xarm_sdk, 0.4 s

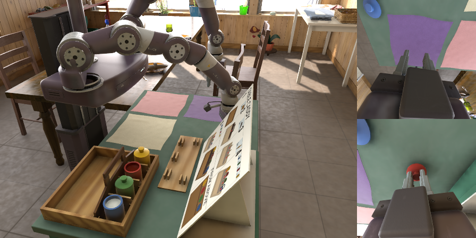R 513 87 881, 0 0 -100, 48 -88 0, 20. L 404 308 1004, 1 0 -100, -100 4 -1, 39. Base. Camera 634 -872 1538, -28 81 -52, 95 32 -2
right.set_servo_cartesian([512.7, 86.5, 881.4, -179.9, 0.1, 28.4])
right.set_gripper_position(185)
left.set_servo_cartesian([403.6, 307.9, 1003.9, -179.6, -0.1, -92.4])
left.set_gripper_position(351)
base.move(0.0, 0.0, 0.0)

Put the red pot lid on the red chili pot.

right.set_servo_cartesian([509.7, 83.7, 892.5, -179.8, 0.1, 28.4])
right.set_gripper_position(125)
left.set_servo_cartesian([403.8, 307.9, 1003.8, -179.6, -0.1, -92.4])
base.move(0.1, 0.0, 0.0)
